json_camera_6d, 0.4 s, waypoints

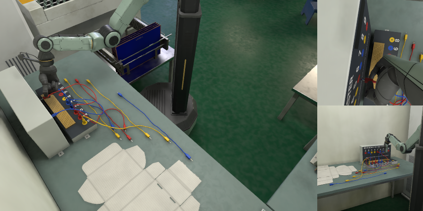R -553 -38 1127, 12 98 -15, -22 18 96, 0, tips 22 43 129, 24 69 132, 8 54 76, -14 52 67. Base. Camera 1761, 0 -63 -78
{"arm": {"position": [-0.553, -0.038, 1.127], "rotation": [-0.967, 0.085, -0.242, -0.224, 0.179, 0.958], "gripper": 0.000, "thumb": [0.022, 0.043, 0.129], "index": [0.024, 0.069, 0.132], "middle": [0.008, 0.054, 0.076], "ring": [-0.014, 0.052, 0.067]}, "base": [0.000, 0.000, 0.000]}

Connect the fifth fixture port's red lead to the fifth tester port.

{"arm": {"position": [-0.559, -0.034, 1.124], "rotation": [-0.967, 0.086, -0.241, -0.223, 0.180, 0.958], "gripper": 0.000, "thumb": [0.027, 0.072, 0.109], "index": [0.032, 0.040, 0.109], "middle": [0.008, 0.054, 0.076], "ring": [-0.014, 0.051, 0.068]}, "base": [0.000, 0.000, 0.000]}
